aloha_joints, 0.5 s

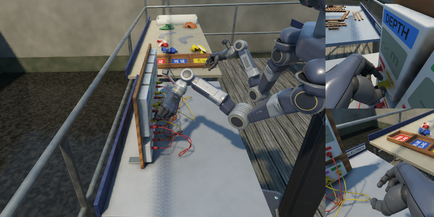R joints 58 28 -7 109 33 -90 27, 458 -463 243, 49 37 -79, 64 -77 3, 15, tips 15 26 124, 15 68 125, 6 43 74, -10 41 66, -21 39 60. L joints -34 54 13 57 -65 -96 123, 652 117 221, 64 14 -75, 18 -98 -3, 6, tips 12 -34 123, 15 -65 127, 6 -45 63, -10 -43 56, -22 -42 51. Torso joints 615. Base. Camera 389 964 809, 22 -82 -53, -97 -24 -3
[-0.595, 0.944, 0.229, 0.997, -1.143, -1.672, 2.151, 0.06, 0.012, -0.034, 0.123, 0.015, -0.065, 0.127, 0.006, -0.045, 0.063, -0.010, -0.043, 0.056, -0.022, -0.042, 0.051, 1.017, 0.494, -0.123, 1.900, 0.578, -1.575, 0.472, 0.15, 0.015, 0.026, 0.124, 0.015, 0.068, 0.125, 0.006, 0.043, 0.074, -0.010, 0.041, 0.066, -0.021, 0.039, 0.060, 0.615, 0.000, 0.000, 0.000]

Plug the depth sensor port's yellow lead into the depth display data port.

[-0.659, 0.744, 0.208, 1.501, -1.144, -1.823, 1.877, 0.27, 0.014, -0.019, 0.124, 0.015, -0.076, 0.125, 0.007, -0.044, 0.073, -0.010, -0.039, 0.063, -0.021, -0.039, 0.056, 1.017, 0.493, -0.123, 1.902, 0.577, -1.575, 0.473, 0.15, 0.016, 0.025, 0.124, 0.015, 0.068, 0.125, 0.006, 0.043, 0.074, -0.010, 0.041, 0.065, -0.021, 0.039, 0.060, 0.615, 0.000, 0.000, 0.000]
